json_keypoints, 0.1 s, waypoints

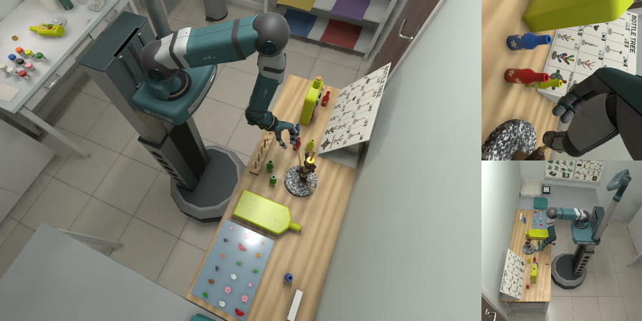R 478 109 161, 47 -37 -80, 52 85 -9, 23, tips 15 28 124, 21 66 125, 4 66 125. Base. Camera 550 -421 1163, -21 35 -91, 91 41 -6
{"arm": {"points": [421.5, 153.4, 257.3, 466.9, 90.3, 163.3, 489.6, 127.1, 159.6], "thumb": [15.0, 27.5, 124.0], "index": [20.7, 65.9, 124.9], "middle": [3.9, 66.1, 125.3]}, "base": [0.0, 0.0, 0.000]}

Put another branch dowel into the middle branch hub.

{"arm": {"points": [398.7, 146.7, 265.2, 422.5, 95.6, 157.0, 451.3, 127.6, 156.8], "thumb": [15.0, 27.8, 124.1], "index": [20.6, 65.9, 124.9], "middle": [3.9, 66.2, 125.3]}, "base": [0.2, 0.0, 0.000]}
